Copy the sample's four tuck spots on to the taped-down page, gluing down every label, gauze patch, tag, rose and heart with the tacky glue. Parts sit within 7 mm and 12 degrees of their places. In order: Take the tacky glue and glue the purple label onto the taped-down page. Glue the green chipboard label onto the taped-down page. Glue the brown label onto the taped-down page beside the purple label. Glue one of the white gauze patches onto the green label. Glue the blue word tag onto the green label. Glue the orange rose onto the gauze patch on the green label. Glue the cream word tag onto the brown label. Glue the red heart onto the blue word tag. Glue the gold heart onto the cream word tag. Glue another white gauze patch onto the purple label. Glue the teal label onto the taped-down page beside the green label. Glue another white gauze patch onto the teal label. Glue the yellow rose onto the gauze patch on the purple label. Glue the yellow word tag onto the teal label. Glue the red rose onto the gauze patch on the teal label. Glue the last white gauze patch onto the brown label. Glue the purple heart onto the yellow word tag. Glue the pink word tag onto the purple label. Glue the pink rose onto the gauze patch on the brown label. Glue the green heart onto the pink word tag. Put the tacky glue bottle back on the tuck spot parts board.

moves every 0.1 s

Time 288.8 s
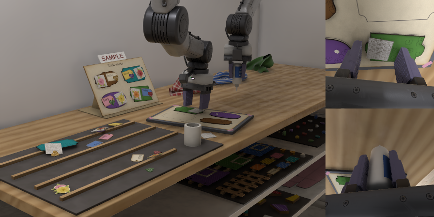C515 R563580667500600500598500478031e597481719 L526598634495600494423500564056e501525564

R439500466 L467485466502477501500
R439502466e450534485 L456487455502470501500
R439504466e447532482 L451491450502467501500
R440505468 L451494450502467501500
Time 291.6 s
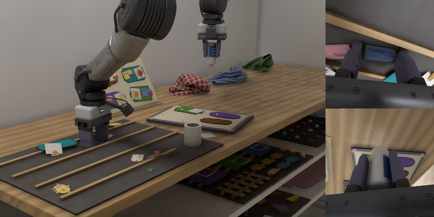C515 R544561669500600500598500478031e588479724 L453604559500600500451500413056e491512503

R507499507
hold
hold
R520500518500500500506 L500501499500500500497
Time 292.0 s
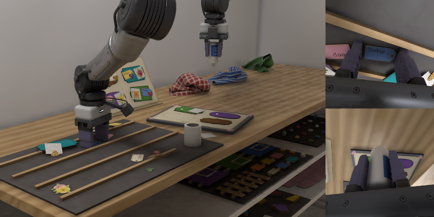C515 R544561669500600500598500478031e590477724 L453604559500600500451500413055e491512503

R537500535 L500501499500500500497
R540502538
R525504524 L501501501500500500497
R511504510
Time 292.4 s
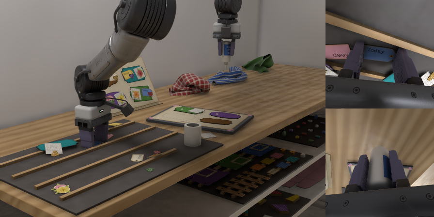C515 R558563682500600500598500478031e603465726 L453604559500600500451500413050e491512503

R504501504 L500501500500500500497
hold
L500501500500500500497
L500501500500500500497
L500500500
L500496500500500500497
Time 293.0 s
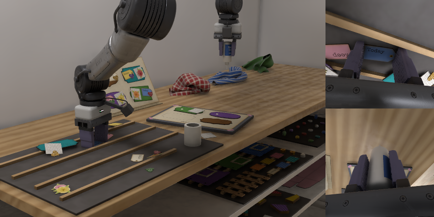C515 R558563682500600500598500478031e603465726 L453604559500600500451500413050e491512503

R500500500 L500491500
L499484500e496494490
L500481500
L500486500
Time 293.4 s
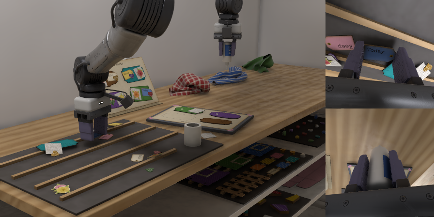C515 R558563682500600500598500478031e603465726 L453598559500600500451500413050e490510499

hold
hold
hold
L505494508500506500500
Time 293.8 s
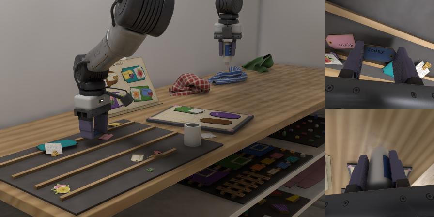C515 R558563682500600500598500478031e603465726 L453597559500600500451500413050e490510499

L513488518500513500500
L525487533500522500500
L535489545500528500500
L540492554500532500500
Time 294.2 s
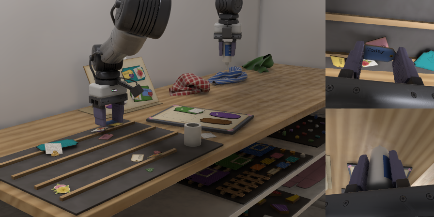C515 R558563682500600500598500478031e603465726 L464592573500600500425500433050e489512502

L540494555500533500500
L541497554500533500500
L541498554500533499500
L541500554500532499500
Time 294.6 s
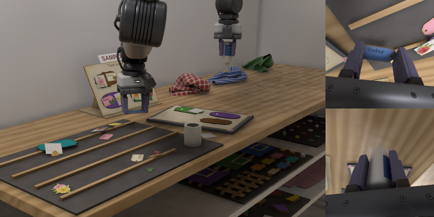C515 R558563682500600500598500478031e603465726 L481591595500600500403500475050e489519516

L540500554500532500500
L541502554500532500500
L541503554500533500500
L540505554500533499500
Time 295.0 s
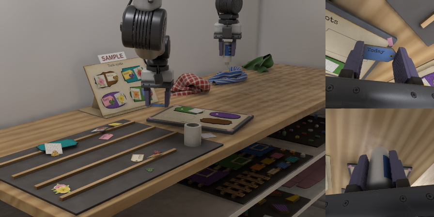C515 R558563682500600500598500478031e603465726 L497592618499600500402499521050e489524537

L541506553500532499500
L540510552500532500500
L536512548500530500500
L526514535500523500500
